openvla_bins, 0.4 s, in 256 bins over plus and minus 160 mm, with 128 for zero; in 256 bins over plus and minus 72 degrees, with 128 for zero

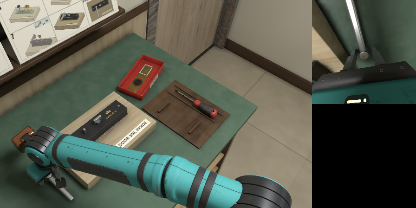R -347 230 1049, -24 54 81, -62 56 -55, 44. Base. Camera 992, 8 -65 -75

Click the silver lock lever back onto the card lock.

128 128 128 129 128 128 19 128 128 128
